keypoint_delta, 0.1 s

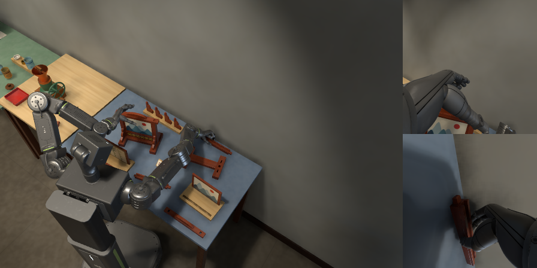R 131 1707 1189, 57 73 -37, 55 0 84, 21, tips 13 23 104, 19 56 105, 5 56 105, -8 34 52, -18 33 48. L -290 1315 1071, 83 47 30, 19 26 -95, 81, tips 13 10 103, 18 -89 104, 3 -89 105, -11 -90 102, -24 -88 86. Base. Camera 2523, 3 81 59, 100 -4 0

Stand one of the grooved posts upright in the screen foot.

R501496500508500511491500486t502522493i499489497m500488495r500500498l500500498 L500500500500500500500500500 B500500500
